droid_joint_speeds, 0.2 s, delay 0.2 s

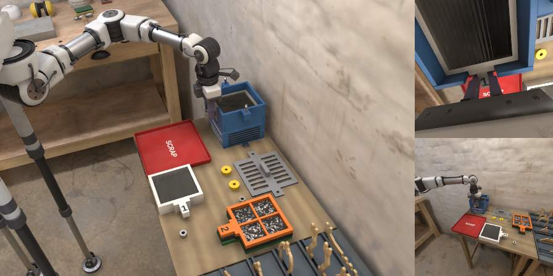R joints -53 95 91 99 -95 -89 -57, 760 32 107, -1 0 -100, 19 -98 0, 19. Torso joints 690. Base. Camera 653 -978 865, 7 76 -65, 99 -14 -6

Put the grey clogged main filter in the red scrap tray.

[-0.03, 0.23, -0.38, -0.02, -0.28, -0.34, -0.03, 0.92, 0.003, 0.000, 0.000, 0.00]
